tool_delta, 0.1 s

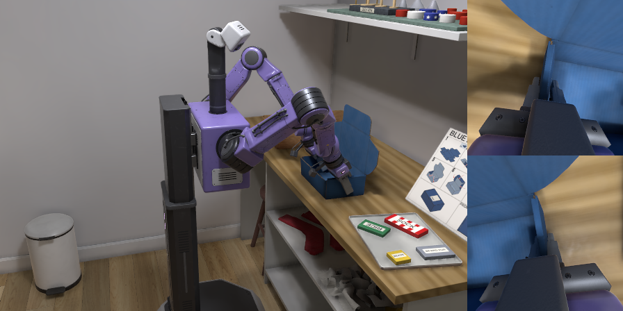R 418 745 1545, 46 88 11, 24 0 -97, 12. L 365 746 1768, 45 88 11, 24 0 -97, 24. Base. Camera 778, 0 37 93, 100 1 0

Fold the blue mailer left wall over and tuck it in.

R500498501500499500488 L501494500500500499493 B500500500
